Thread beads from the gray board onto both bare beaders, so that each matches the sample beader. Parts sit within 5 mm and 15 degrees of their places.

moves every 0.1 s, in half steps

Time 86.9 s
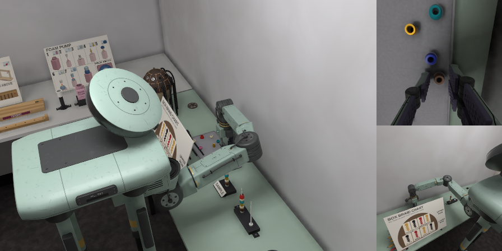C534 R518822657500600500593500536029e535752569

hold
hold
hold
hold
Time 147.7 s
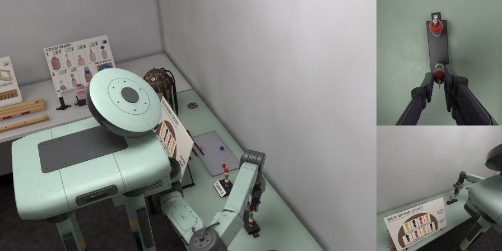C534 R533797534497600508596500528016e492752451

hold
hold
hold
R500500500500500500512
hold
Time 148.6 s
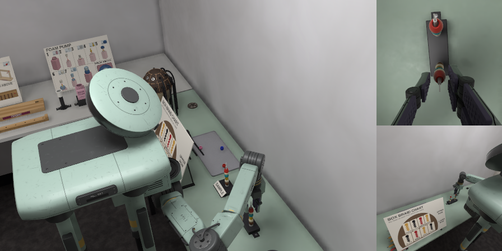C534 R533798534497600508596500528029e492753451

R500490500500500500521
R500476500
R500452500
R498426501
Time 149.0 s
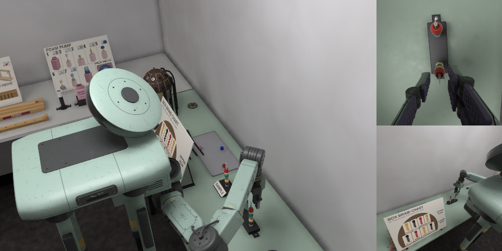C534 R533791534498600508596500528029e492750452

R480418503
R451428505
R430444506
R424462507
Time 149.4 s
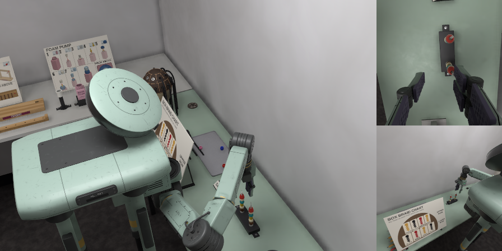C534 R523777536498600508596499528049e488743452

R434476505
R453486505
R471494502
R487498500
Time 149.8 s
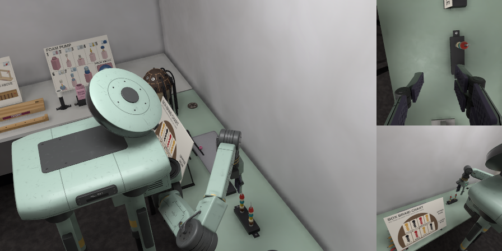C534 R514774536498600508596500528050e484741451

hold
hold
hold
hold
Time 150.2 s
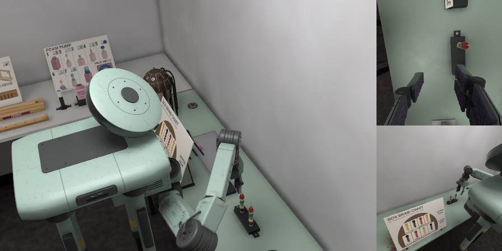C534 R514774536498600508596500528050e484741451

hold
hold
hold
hold
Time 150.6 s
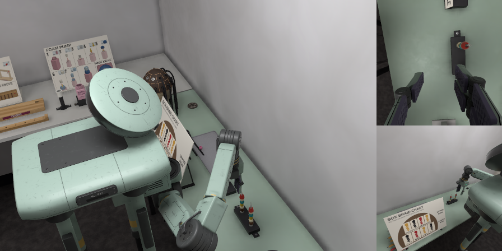C534 R514774536497600508596500528050e484741451

hold
hold
hold
hold
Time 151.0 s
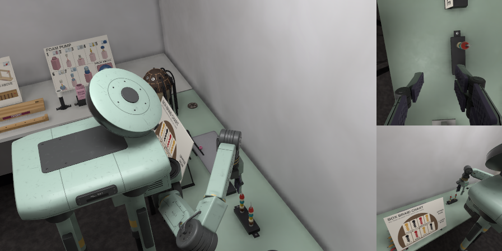C534 R514774536497600508596500528050e484741451

done
